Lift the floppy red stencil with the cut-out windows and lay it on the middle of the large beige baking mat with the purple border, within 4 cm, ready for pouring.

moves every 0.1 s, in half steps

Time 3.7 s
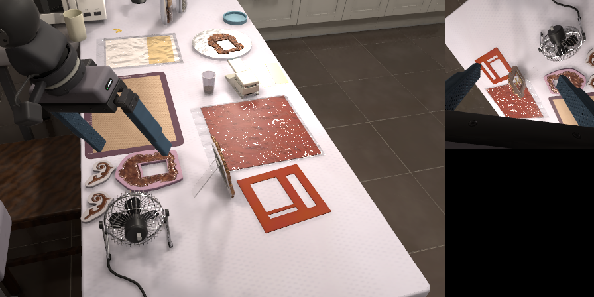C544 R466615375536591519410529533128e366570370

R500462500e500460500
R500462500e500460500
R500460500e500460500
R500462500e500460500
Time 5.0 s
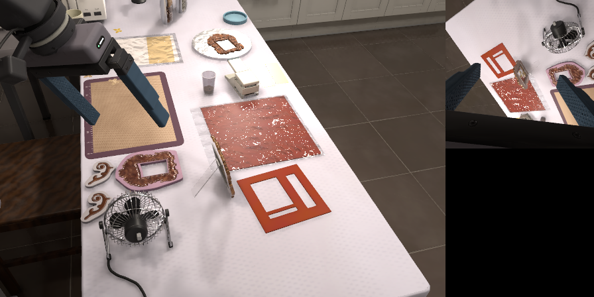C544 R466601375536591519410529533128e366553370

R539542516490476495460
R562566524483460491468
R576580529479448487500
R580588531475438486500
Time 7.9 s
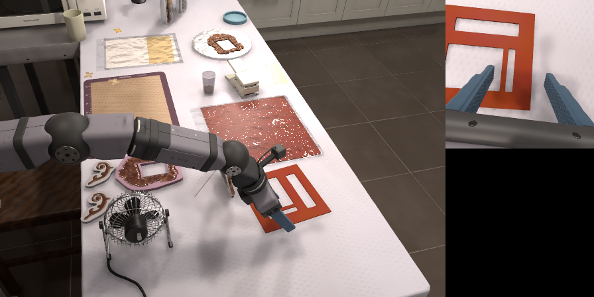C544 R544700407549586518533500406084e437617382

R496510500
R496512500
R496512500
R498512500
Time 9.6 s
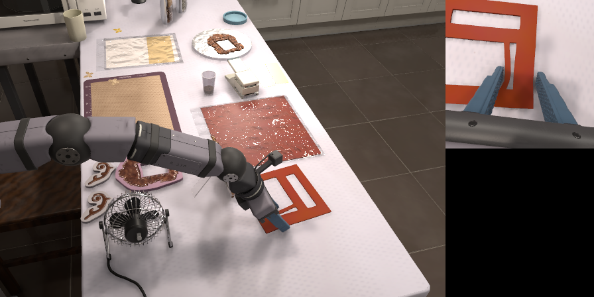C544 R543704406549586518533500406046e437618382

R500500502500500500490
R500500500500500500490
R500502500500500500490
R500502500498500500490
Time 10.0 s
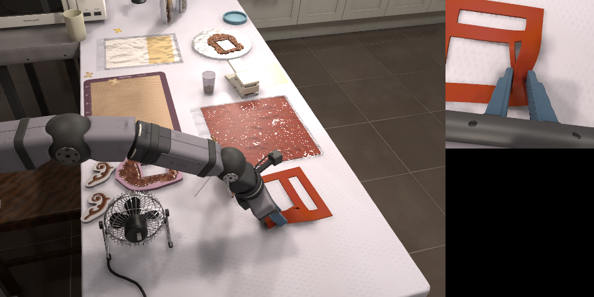C544 R543704406549586518534500406027e437618382

R500502500498500500490
R500502500500500500490
R500502500500500500491
R500502500500500500492
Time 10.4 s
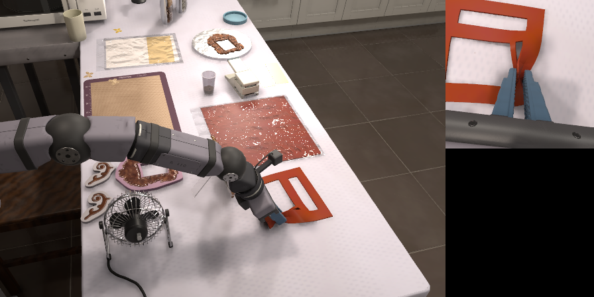C544 R543704406549585517533500406012e437618382

R498504500500500502494
R498504500500500502495
hold
hold
hold
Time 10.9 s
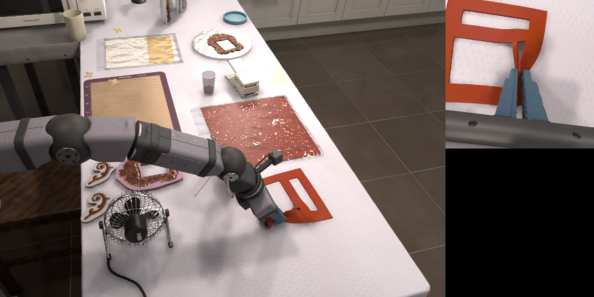C544 R543704407549586518534500406008e437618382

R500490500
R500472500
R500444500
R498420500
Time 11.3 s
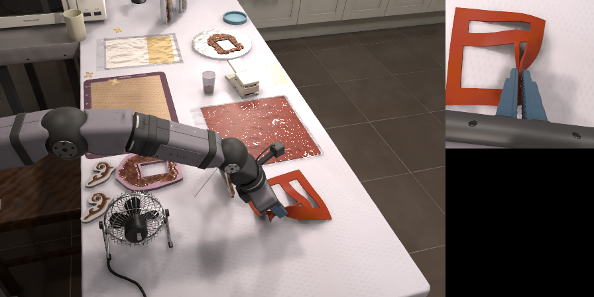C544 R543698407548586517534500406007e437614382

R500400500
R500394500
R500390500
R498402500500500500500
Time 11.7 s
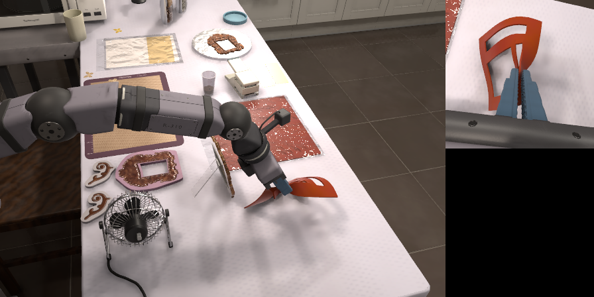C544 R543676407548586517533500406007e434604382

R500438500
R500480500
hold
hold
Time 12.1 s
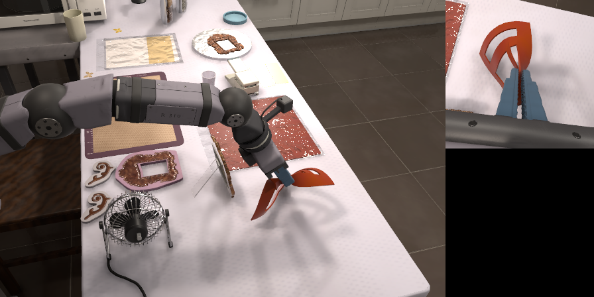C544 R543668406548586517533500406007e433602382

R500498500
hold
hold
hold
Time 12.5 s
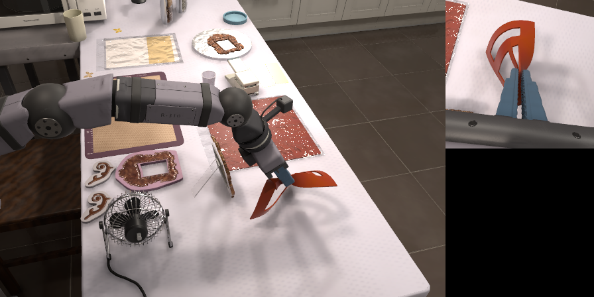C544 R543668406548586517533500406007e433602382

hold
R498494500
R492472501
R484442499
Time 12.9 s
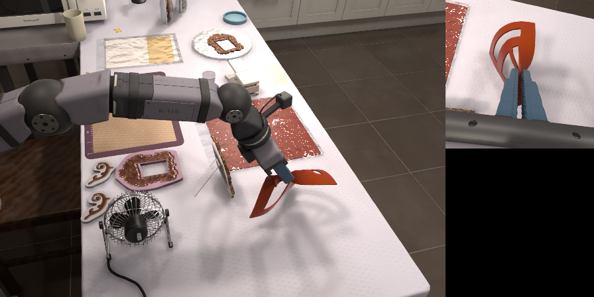C544 R542664406549586517533500406007e433600382

R474414498
R464394498
R458382501
R454380505500498500500
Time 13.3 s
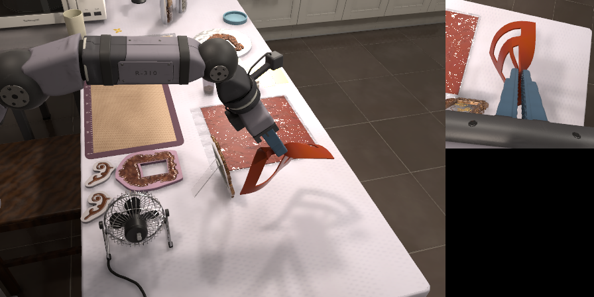C544 R534641406549586517533500406007e426586381

R449384511498492502500
R443390520498486504500
R434404534496480504500
R423422553494476506500
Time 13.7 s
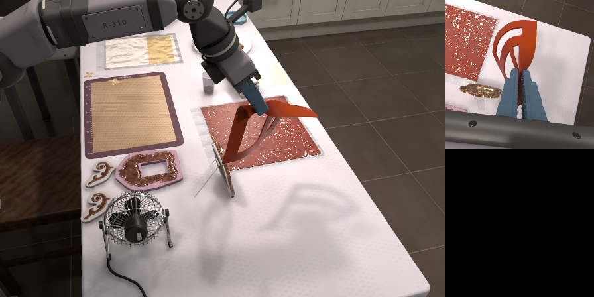C544 R521618412545587520543498410007e418577381

R414456572494474506500
R409484586496472506500
R408498590496470506500
R410498590496468504500
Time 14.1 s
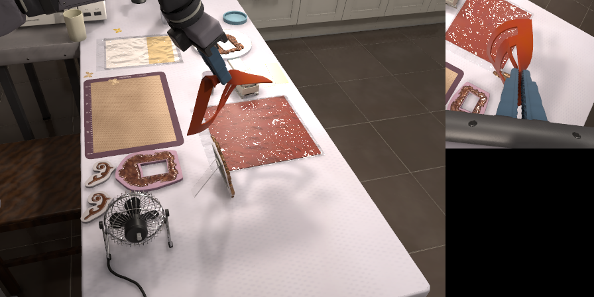C544 R504615428538589525559497419006e407568385

R410500592496468504500
R408500590496468504500
R410502590498466504500
R410506590500466504500
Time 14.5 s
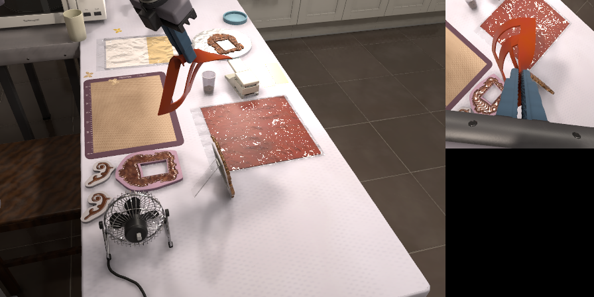C544 R483615450528591531578497438006e398564389

R410514590500466504500
R409520588500466504500
R411526588500466504500
R411530588502468502500
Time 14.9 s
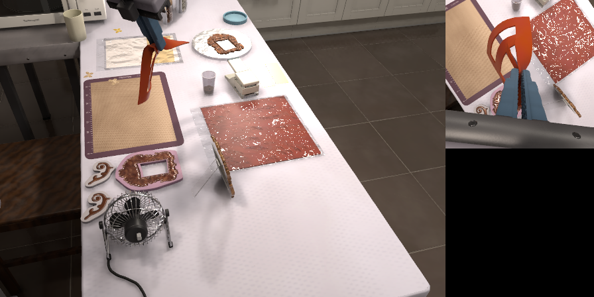C544 R465619467519591536590498456006e393562393

R413536586502470502500
R415538586504470502500
R415544586504470502500
R417546584504472502500
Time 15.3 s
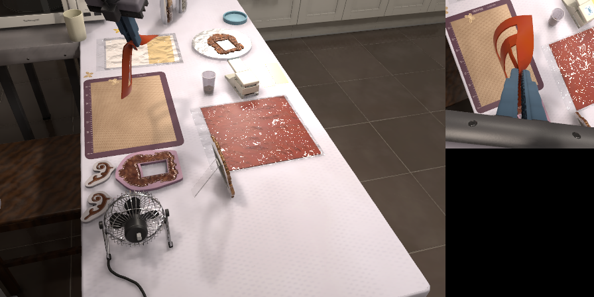C544 R445629487509591541598500479006e389563399

R417550582504476500500
R419558579504480500500
R423564575502488500500
R428572571502494502500
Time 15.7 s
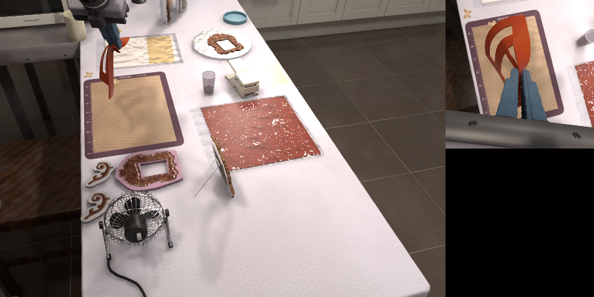C544 R427642504504590543600500491006e387567407

R440588558
R457604541
R487616521
R516616505
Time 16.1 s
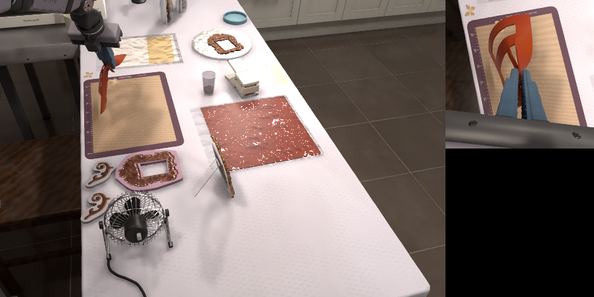C544 R421665512503590543600500492006e386573416

R536600498
R544582495
R548566495
R550560495
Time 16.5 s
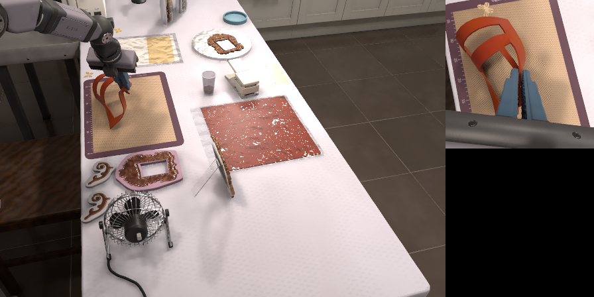C544 R430682511503590543600501492006e393581421

R552558495
R552556495
R550554497500500498500
R550552497
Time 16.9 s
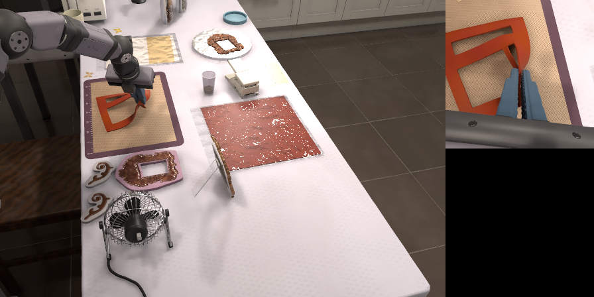C544 R441695510503590543600500492006e401591424

R540544497
R530532496
R514516499
hold
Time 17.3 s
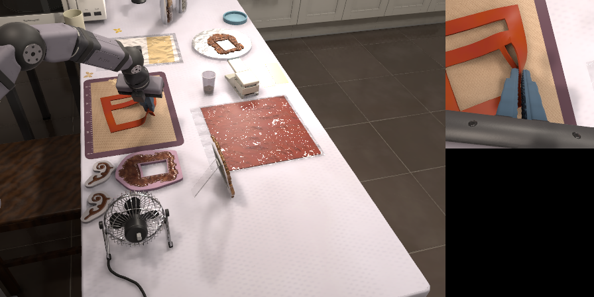C544 R446700510503590543600500492006e405597425

R500500500
hold
R500500500500500500540
R500500500500500500540
R502500500500500500540
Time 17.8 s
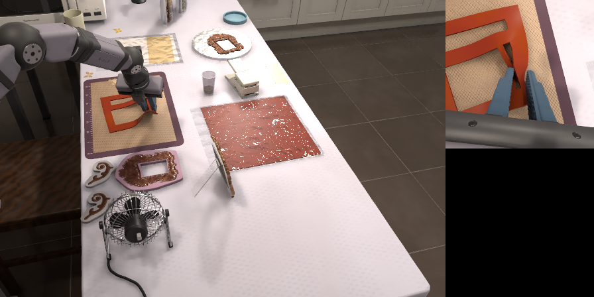C544 R446700510504590543600500492036e405597425

R500500500500500500540
hold
hold
hold
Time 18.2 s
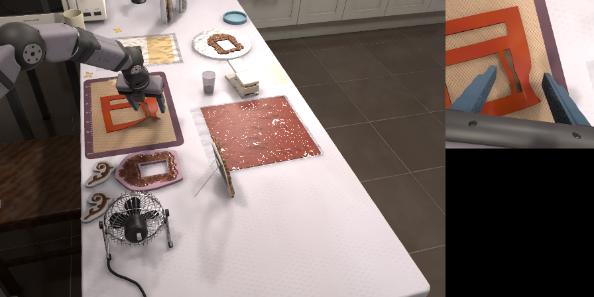C544 R446700510504590543600500492076e405597425

hold
R500498498
R500482494
R499464488
R498452476
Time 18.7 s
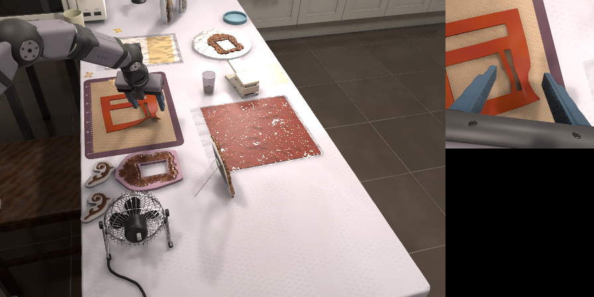C544 R446698509504590544600500492076e404594424

R498452466
R498470476
R497490490
hold
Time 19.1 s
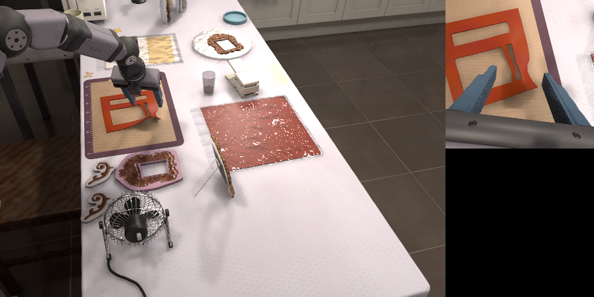C544 R445690504504590544600500492076e403587420

hold
R507510490500490500460
R515522481502480500460
R517536481504474502460
